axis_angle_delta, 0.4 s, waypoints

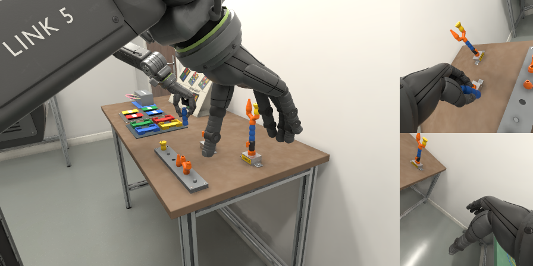R 360 -464 312, 0 0 -100, 100 0 0, 81, tips 13 -10 103, 18 89 104, 3 89 105, -11 90 102, -24 88 86. L 531 125 160, -1 0 -100, -89 46 1, 14, tips 13 -24 104, 20 -49 105, 5 -51 105, -8 -33 50, -18 -33 45. Base. Camera 184 -703 439, 41 84 -37, 89 -45 -4

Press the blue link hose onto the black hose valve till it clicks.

right position: 0.0 0.0 -0.1; rotation: -0.05 -0.84 0.54 0.1
left position: 8.1 -0.8 0.0; rotation: -0.12 -0.98 0.18 0.4; gripper: 0.0; thumb: 0.1 -1.7 -0.6; index: -0.2 0.6 -0.2; middle: 0.0 0.8 -0.4; ring: 0.0 0.0 0.0; little: 0.0 -0.1 -0.1
base: 0.0 0.0 0.0
